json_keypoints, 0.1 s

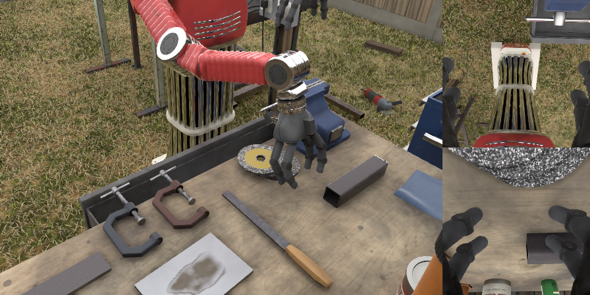R 770 -286 44, 34 0 -94, 0 100 0, 69, tips 18 -43 147, 18 42 147, -18 42 147, -18 -42 147. L 472 2 252, 0 0 -100, 0 -100 0, 126, tips 18 74 147, 18 -74 147, -18 -74 147, -18 74 147. Camera 1176 -865 628, -61 51 -61, 63 78 3
{"right": {"points": [728.8, -286.3, 156.8, 769.7, -331.2, 44.1, 770.1, -241.8, 44.0], "thumb": [18.4, -43.1, 147.0], "index": [18.4, 42.3, 146.8], "middle": [-18.4, 42.3, 146.8], "ring": [-18.4, -42.3, 146.8]}, "left": {"points": [471.8, 2.2, 372.4, 471.7, -70.8, 252.4, 471.6, 75.3, 252.4], "thumb": [18.4, 74.0, 146.6], "index": [18.4, -74.0, 146.6], "middle": [-18.4, -74.0, 146.6], "ring": [-18.4, 74.1, 146.5]}}

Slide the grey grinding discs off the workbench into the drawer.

{"right": {"points": [728.8, -286.3, 153.0, 769.7, -331.2, 40.2, 770.1, -241.7, 40.3], "thumb": [18.4, -42.5, 146.3], "index": [18.4, 42.9, 147.1], "middle": [-18.4, 42.9, 147.1], "ring": [-18.4, -42.9, 147.0]}, "left": {"points": [471.6, 2.2, 372.4, 471.6, -70.8, 252.3, 471.5, 75.3, 252.4]}}
